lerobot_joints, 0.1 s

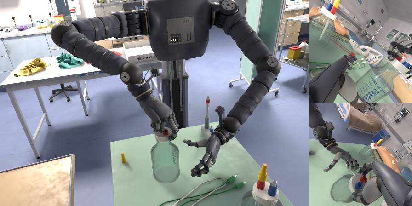R joints 98 50 -115 104 82 -35 12, 552 -164 192, 0 -2 -100, 70 71 -1, 51, tips 15 13 124, 24 79 125, 7 80 125, -10 42 56, -22 42 51. L joints 52 22 -97 70 70 17 72, 562 -89 80, -7 -96 -26, -100 7 0, 96, tips 15 35 108, 21 -128 109, 4 -127 111, -14 -108 115, -28 -90 105. Torso joints 769. Base. Camera 1173 -233 652, -87 7 -48, 12 99 -8
{"right_j1.pos": 98.1, "right_j2.pos": 49.7, "right_j3.pos": -115.3, "right_j4.pos": 103.6, "right_j5.pos": 82.4, "right_j6.pos": -34.6, "right_j7.pos": 12.4, "right_grip.pos": 53, "right_thumb_x.pos": 15.2, "right_thumb_y.pos": 13.0, "right_thumb_z.pos": 124.4, "right_index_x.pos": 24.3, "right_index_y.pos": 78.8, "right_index_z.pos": 125.5, "right_middle_x.pos": 6.7, "right_middle_y.pos": 79.5, "right_middle_z.pos": 125.3, "right_ring_x.pos": -10.0, "right_ring_y.pos": 42.5, "right_ring_z.pos": 56.0, "right_little_x.pos": -21.8, "right_little_y.pos": 41.6, "right_little_z.pos": 51.2, "left_j1.pos": 52.5, "left_j2.pos": 21.6, "left_j3.pos": -96.6, "left_j4.pos": 70.4, "left_j5.pos": 69.7, "left_j6.pos": 17.2, "left_j7.pos": 72.5, "left_grip.pos": 100, "left_thumb_x.pos": 14.8, "left_thumb_y.pos": 35.0, "left_thumb_z.pos": 108.4, "left_index_x.pos": 21.1, "left_index_y.pos": -128.0, "left_index_z.pos": 108.9, "left_middle_x.pos": 4.0, "left_middle_y.pos": -126.7, "left_middle_z.pos": 111.3, "left_ring_x.pos": -13.9, "left_ring_y.pos": -108.1, "left_ring_z.pos": 114.7, "left_little_x.pos": -28.5, "left_little_y.pos": -89.6, "left_little_z.pos": 105.3, "t1.pos": 769.1, "forward.pos": 0.0, "left.pos": 0.0, "turn_left.pos": 0.0}

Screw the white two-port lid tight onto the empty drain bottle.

{"right_j1.pos": 98.1, "right_j2.pos": 49.7, "right_j3.pos": -115.3, "right_j4.pos": 103.6, "right_j5.pos": 82.4, "right_j6.pos": -34.6, "right_j7.pos": 12.4, "right_grip.pos": 38, "right_thumb_x.pos": 16.3, "right_thumb_y.pos": 35.3, "right_thumb_z.pos": 121.3, "right_index_x.pos": 22.8, "right_index_y.pos": 67.3, "right_index_z.pos": 123.3, "right_middle_x.pos": 6.6, "right_middle_y.pos": 68.7, "right_middle_z.pos": 123.0, "right_ring_x.pos": -10.4, "right_ring_y.pos": 42.0, "right_ring_z.pos": 56.4, "right_little_x.pos": -21.1, "right_little_y.pos": 40.7, "right_little_z.pos": 52.0, "left_j1.pos": 52.5, "left_j2.pos": 21.6, "left_j3.pos": -96.6, "left_j4.pos": 70.4, "left_j5.pos": 69.7, "left_j6.pos": 17.2, "left_j7.pos": 72.4, "left_grip.pos": 100, "left_thumb_x.pos": 14.6, "left_thumb_y.pos": 36.0, "left_thumb_z.pos": 106.4, "left_index_x.pos": 20.8, "left_index_y.pos": -130.2, "left_index_z.pos": 107.0, "left_middle_x.pos": 4.2, "left_middle_y.pos": -130.4, "left_middle_z.pos": 107.9, "left_ring_x.pos": -12.2, "left_ring_y.pos": -127.0, "left_ring_z.pos": 106.2, "left_little_x.pos": -31.2, "left_little_y.pos": -122.7, "left_little_z.pos": 86.3, "t1.pos": 769.1, "forward.pos": -0.1, "left.pos": 0.0, "turn_left.pos": 0.0}
